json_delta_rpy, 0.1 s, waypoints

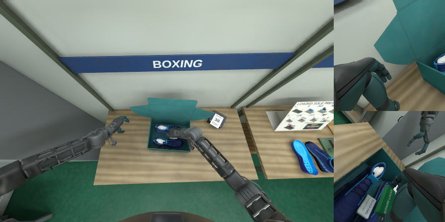R 403 -51 157, 28 -2 -96, 7 100 0, 47, tips 15 5 124, 16 89 125, 6 45 63, -10 43 55. L 441 290 224, 13 -15 -98, -95 27 -17, 57, tips 15 -11 124, 21 -82 126, 4 -83 125, -13 -82 122. Base. Head 0 66. Camera 220 0 977, 41 0 -91, 0 -100 0

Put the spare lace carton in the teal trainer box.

{"right": {"position": {"x": 0.1, "y": 0.0, "z": -2.0}, "rotation": {"roll": 0.0, "pitch": 0.0, "yaw": 0.1}, "grip": 0.34, "thumb": {"thumb_x": 0.9, "thumb_y": 9.2, "thumb_z": 0.1}, "index": {"index_x": 0.4, "index_y": -9.1, "index_z": 0.1}, "middle": {"middle_x": 0.0, "middle_y": 0.1, "middle_z": 0.0}, "ring": {"ring_x": 0.0, "ring_y": 0.1, "ring_z": 0.0}}, "left": {"position": {"x": 0.2, "y": -0.4, "z": 0.1}, "rotation": {"roll": 0.1, "pitch": 0.0, "yaw": 0.2}, "thumb": {"thumb_x": -0.1, "thumb_y": -0.1, "thumb_z": 0.0}, "index": {"index_x": 0.2, "index_y": 0.0, "index_z": 0.0}, "middle": {"middle_x": 0.0, "middle_y": -1.5, "middle_z": -0.1}}, "base": {"forward": -0.1, "left": 0.0, "turn_left": 0.0}}
